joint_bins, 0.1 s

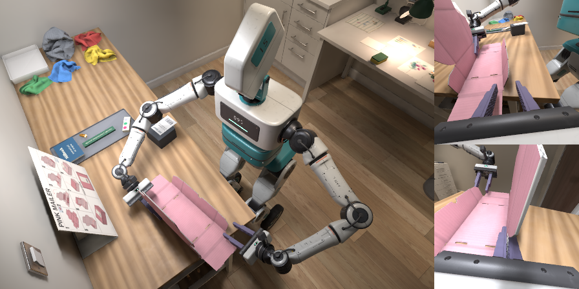R joints 73 29 -92 52 -29 64 -93, 576 -52 28, -4 88 -47, 100 2 -4, 3. L joints 43 71 -61 96 -42 62 -92, 414 210 33, 2 -87 -50, -100 -2 0, 50. Torso joints 300. Base. Camera 701 454 1157, -41 -43 -81, -70 72 -3

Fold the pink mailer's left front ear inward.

128 128 128 127 128 128 128 0 119 139 128 141 133 120 122 100 128 128 128 128
